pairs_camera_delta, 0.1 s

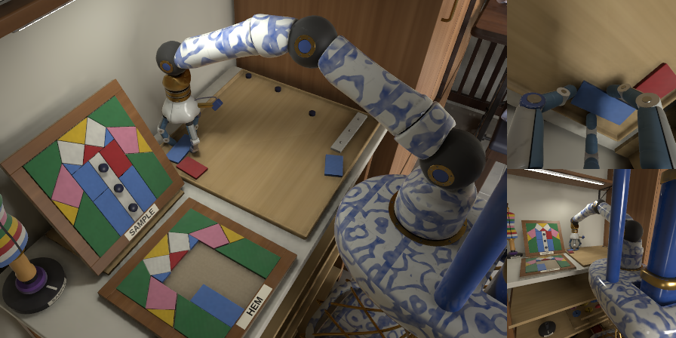R -177 -75 1197, 1 68 73, -45 66 -61, 53, tips 0 -34 147, 30 17 146, -30 17 146. Base. Camera 845, -1 -68 -73

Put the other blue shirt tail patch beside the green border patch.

position x=+0 y=+1 z=+1 grip=-19 thumb thumb_x=+0 thumb_y=+6 thumb_z=-2 index index_x=-9 index_y=-5 index_z=-2 middle middle_x=+9 middle_y=-5 middle_z=-2 | base forward=+0 left=+0 turn_left=+0.0
